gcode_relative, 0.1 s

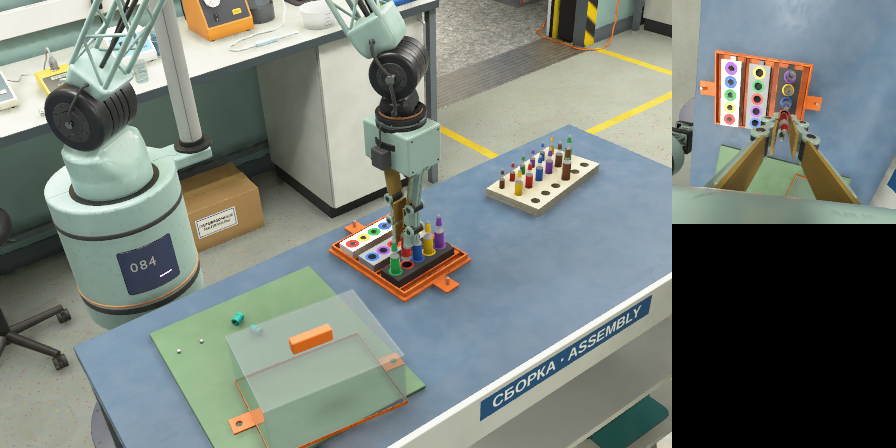R 562 397 112, 0 0 -100, 99 10 0, 18. Base. Camera 1498 -285 930, -72 41 -56, 54 83 -9

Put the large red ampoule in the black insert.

G91 G1 X0.2 Y0.0 Z-1.5 A0.0 B0.0 C0.0 S14.2
